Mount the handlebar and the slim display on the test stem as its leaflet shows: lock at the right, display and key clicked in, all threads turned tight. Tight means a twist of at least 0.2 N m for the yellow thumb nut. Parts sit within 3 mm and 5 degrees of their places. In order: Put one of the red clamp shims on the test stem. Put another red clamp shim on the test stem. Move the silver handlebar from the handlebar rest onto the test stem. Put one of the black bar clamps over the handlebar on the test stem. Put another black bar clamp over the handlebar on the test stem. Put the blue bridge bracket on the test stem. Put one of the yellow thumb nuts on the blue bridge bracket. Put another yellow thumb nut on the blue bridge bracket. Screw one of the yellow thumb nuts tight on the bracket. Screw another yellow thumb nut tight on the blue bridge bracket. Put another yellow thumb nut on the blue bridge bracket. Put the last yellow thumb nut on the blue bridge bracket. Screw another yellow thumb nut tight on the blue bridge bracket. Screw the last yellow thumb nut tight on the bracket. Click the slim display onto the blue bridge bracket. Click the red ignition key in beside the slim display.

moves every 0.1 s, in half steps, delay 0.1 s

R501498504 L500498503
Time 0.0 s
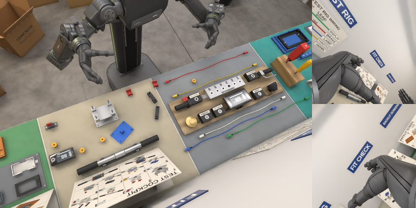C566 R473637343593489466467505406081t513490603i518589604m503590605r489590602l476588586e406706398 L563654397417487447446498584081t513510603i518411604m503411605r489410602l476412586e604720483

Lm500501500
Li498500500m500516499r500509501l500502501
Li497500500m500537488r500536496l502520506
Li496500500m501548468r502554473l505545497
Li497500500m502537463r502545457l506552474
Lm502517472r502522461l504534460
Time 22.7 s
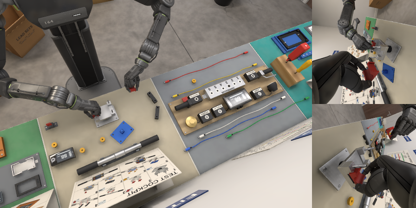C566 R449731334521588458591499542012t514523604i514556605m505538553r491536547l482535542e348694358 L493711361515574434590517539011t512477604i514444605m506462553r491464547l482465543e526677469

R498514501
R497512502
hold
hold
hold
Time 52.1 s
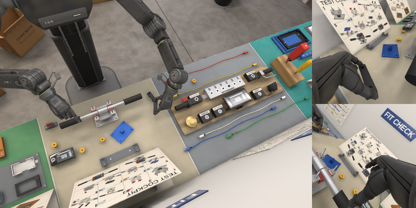C566 R431709328521596483569473433059t513491604i513588604m505537562r491534555l482533550e334696368 L521732349454589501501500600047t513501605i512422607m505462553r492466548l482466544e518690442

R558504528519514521500e564422385 L454406522500482503500
R552508525519514521500e552348347 L447408525500478503500
R540512519520518522500e558318350 L434406531500472503500
R520510508517516517500e551358401 L417422538501464502500t502471500r499499499
R506504501510510510500e530420452 L404446545501460502500
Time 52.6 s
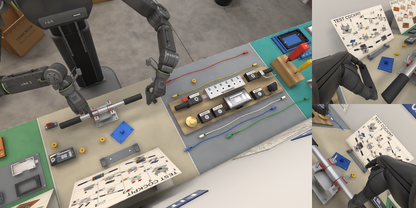C566 R443712334504600496563494422059t513491603i513588604m505537562r491534555l482533550e351679345 L510711354454589492484500599047t511502605i513422607m505462553r492465548l482465543e522686454

R498498501 L404470545500462503500
L415486539500466503500
L442494526500476503500
hold
hold
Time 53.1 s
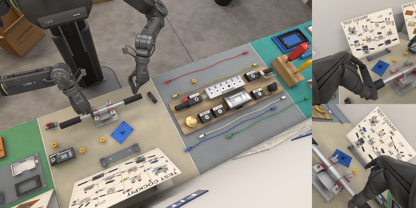C566 R444712335499600500559500420059t513491603i513588604m505537562r491534555l482533550e355669339 L492704362457588481459500591047t511502605i513422607m505462553r491464547l482465543e519689462

L497500502t503470500
hold
hold
hold
R497500502
R497500502
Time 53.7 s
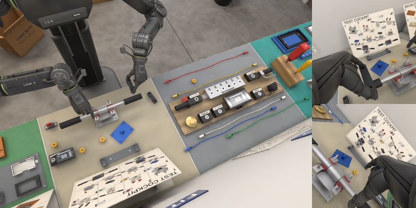C566 R444712335499600500559501420059t513491603i513588604m505537562r491534555l482533550e355669339 L491704362457588480457500590047t512502605i513422607m505462553r491464547l482465543e519689462

hold
R497498502
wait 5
B500503500
B500511500
Lt503471500 B500521500
B500531500
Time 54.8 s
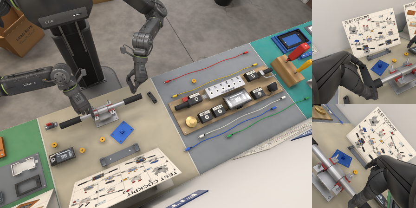C566 R445712335500600500559500420059t513491603i513588604m505537562r491534555l482533550e357669340 L492704363457588480457500590047t512502605i513422607m505462553r491464547l482465543e520689463

B500540500
B500548500
B500554500
B500558500
B500561500
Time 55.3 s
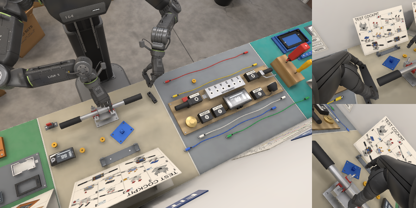C566 R466712345500600500559500420059t513491603i513588604m505537562r491534555l482533550e377669349 L513704373457588480457500590047t513502605i513422607m505462553r491464547l482465543e541689473

B500562500
B500562500
B500560500
B500556500
B500550500
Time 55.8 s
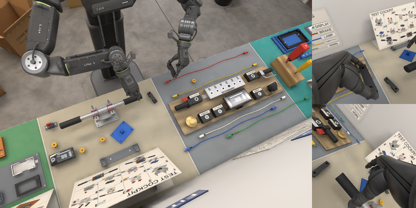C566 R496712360499600500559501420059t513491603i513588604m505537562r491534555l482533550e407669364 L544704387457588480457500590047t513502605i513422607m505462553r491464547l482465543e571689487

B500543500
B500534500
B500525501
B500516501
hold
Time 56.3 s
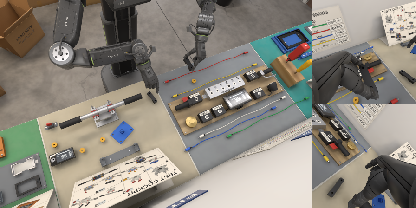C566 R516712369499600500560501420059t513491603i513588604m505537562r491534555l482533550e426669373 L564704397457588480457500590047t513502605i513422607m505462553r491464547l482465543e590689496

hold
Lt500471500
hold
hold
hold
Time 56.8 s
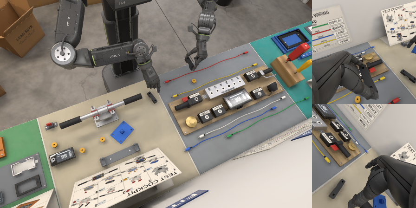C566 R517712369500600500560501420059t513491603i513588604m505537562r491534555l482533550e428669374 L564704397457588480457500590047t513502605i513422607m505462553r491464547l482465543e592689497

hold
hold
hold
hold
hold
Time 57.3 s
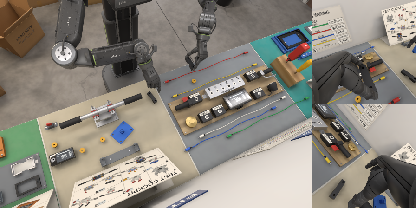C566 R517712370499600500560501420059t513491603i513588604m505537562r491534555l482533550e428669374 L565704397457588480457500590047t512502605i513422607m505462553r491464547l482465543e592689497

R498530501e502496499
R497564500e501506502
R494592499e501522509
R494600499e501536516
R494598499e502540520
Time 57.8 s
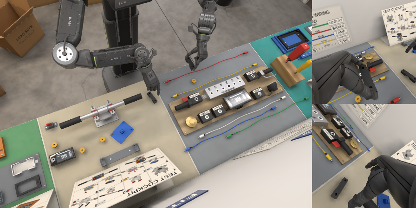C566 R517721369499600500560501420059t513491603i513588604m505537562r491534555l482533550e428670374 L565704397457588480457500590047t512502605i513422607m505462553r491464547l482465543e592689497

R496590501499502498500e505540521
R496576501e505534518
R497558502e506526513
R497534502 Lt502471500i501529499
hold
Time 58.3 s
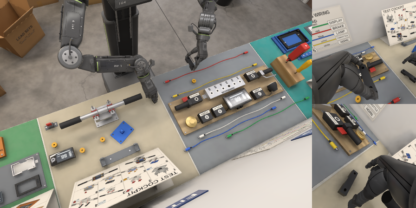C566 R516740369500600500559500419059t513491603i513588604m505537562r491534555l482533550e429677378 L565704397457588480457500590047t512502605i513422607m505462553r491464547l482465543e592689497

hold
hold
hold
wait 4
R502512503
R506524505
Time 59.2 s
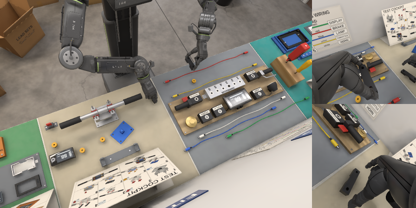C566 R516742369500600500559500419059t513491603i513588604m505537562r491534555l482533550e429678378 L565704397457588480457500590047t513502605i512423607m505462553r491464547l482465543e592689497

R509530506
R511528505
R508526504
R508524504
R504518502
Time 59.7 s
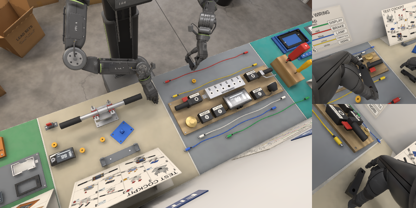C566 R518748370500600500559500419059t513491603i513588604m505537562r491534555l482533550e432681380 L565704397457588480457500590047t513502605i512423607m505462553r491464547l482465543e592689497

R501508502
Lt500470500i503528499
hold
hold
Rt500501501i500498501
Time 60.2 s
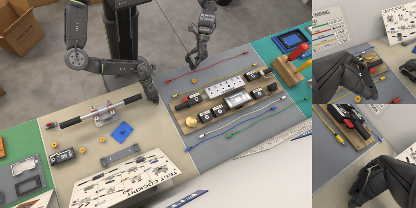C566 R519750370500600500559500419059t513491603i513588604m505537562r491534555l482533550e433683381 L565704397457588480457500590047t512502605i513423607m505462553r491464547l482465543e592689497

Rt500509501i500490501
Rt500508501i500491501
Rt500504501 Lt503471500
Rt500498500i500499500
Rt500509503i500487502m500500499r500500499l501500499
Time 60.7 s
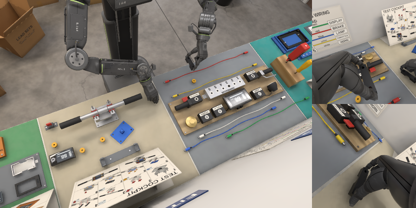C566 R519750370500600500559500419051t513495604i513580605m505537562r491534555l482533550e433683381 L565704397457588480457500590047t511502605i514423607m505462553r491464547l482465543e592689497

Rt500522502i501475500m500500497r500500497l501500498
Rt501531501i502468497
Rm500500497l501500498
Rt501530500i502468496m501500497r500500498l501500498 Lt503470500i500528499
Rr500500498
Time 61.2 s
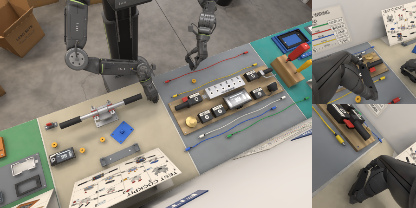C566 R519750370500600500559500419046t513498606i512577606m505537559r492534553l482533548e433683381 L565704397457588480457500590047t512502605i514423607m505462553r491464547l482465543e592689497

Rm500500497r500500498l500500498
Rr500500498l500500498
hold
Rt500529500m500500498r500500498l500500498
R498484501 L482502491
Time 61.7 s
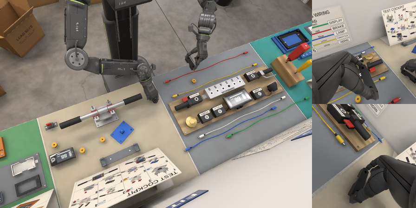C566 R519750370500600500559500419046t513498605i512577606m505537556r492533550l482533545e433683381 L565704397457588480457500590047t513502605i512423607m505462553r491464547l482465543e592689497

R496462501 L457510474
R489430498i504468496m500501498r500501499l500501499e485466481 L434518458
R475404493500504500500e473452475 L419522447500502497500e466532426
R465386492500506500500e463444475 L412522444e470524421
R460374491501508502500e458440475 L413520446
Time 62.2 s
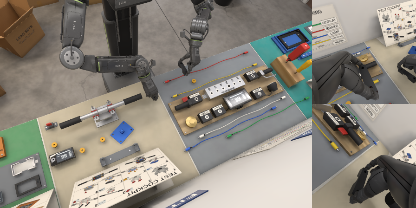C566 R517738369500600500558500418046t512498605i513577606m505538553r492534548l482534543e430678378 L554707390457588481458499591047t513502605i512423607m505462553r491464547l482465543e587695488

R454370490501508502500t500529500r500501499l500501499e459424473 L424518453
R452370490500508500500e461400469 L437516461499500498500t500470500
R442380487500510500500e453382472 L456510472
R427394483500514500500e443376484
R416424481501516502500t503530501i501469496r499501500e432396501
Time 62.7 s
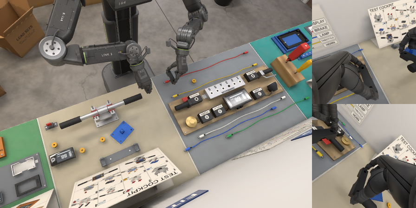C566 R506711366501600499552499415047t511498605i514577606m505538553r492535547l482535543e421660372 L540711380458589481458500591047t513502605i512423607m505462553r491464547l482465543e579700475

R416456481501518502500e433424512
R435482487501514502500e451454514
R463494492e472478509
hold
hold
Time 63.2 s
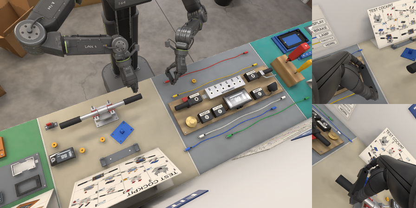C566 R493703363501600500544499410047t512498605i513577606m505538553r491536547l482535542e408645374 L539711380458589480458500591047t512502605i512423607m505462553r491464547l482465543e579700474

hold
hold
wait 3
R502498503
hold
hold
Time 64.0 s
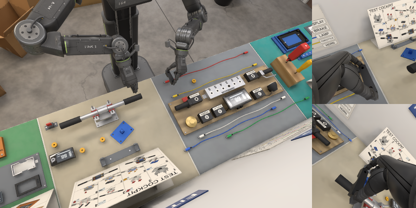C566 R493703363500600500544500410047t512498605i513577606m505538553r491536547l482535542e408645374 L539711380458589480458500591047t512502605i512423607m505462553r491464547l482465543e579700474

hold
Lt500471500i503528499 B500499500
B500494500
B500485500
B500475500
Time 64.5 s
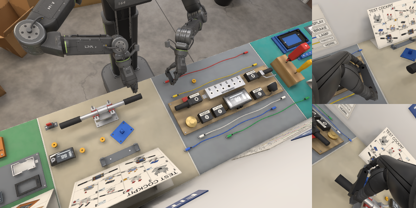C566 R492703362500600500544500410047t512498605i513577606m505538553r491536547l482535542e407645373 L539711379458589480458500591047t511502605i514423607m505462553r491464547l482465543e578700474

B500466500
B499457499
B499450499
Lt503471500 B500444500
B500441500
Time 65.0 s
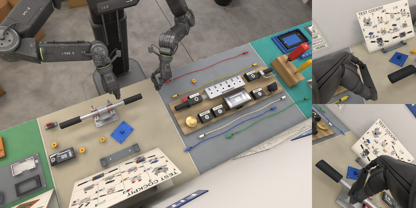C566 R471703353500600500544500410047t512498605i513577606m505538553r491536547l482535542e389645365 L518711370458589480458500591047t511502605i514423607m505462553r491464547l482465543e560700465

B499439499
R498500501 B499438499
L498498504 B500438500
Lt504471500 B500441500
B499446499
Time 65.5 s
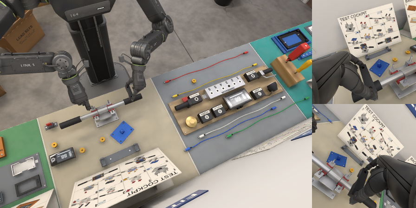C566 R440703338500600500544500410047t512498605i513577606m505538553r491536547l482535542e359645351 L487711355458589481458500591047t511502605i514423607m505462553r491464547l482465543e530700451

B499453499
B500460499
B500468500
B500477500
B500488500
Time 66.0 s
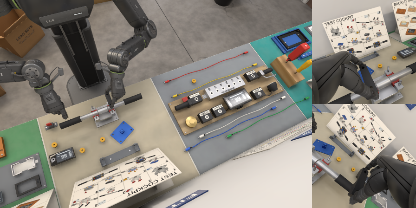C566 R420704329500600500543500410047t512498605i513577606m505538553r491536547l482535542e337645341 L466711346458589481458500591047t514502605i514423607m505462553r491464547l482465543e508700441

hold
hold
hold
hold
hold
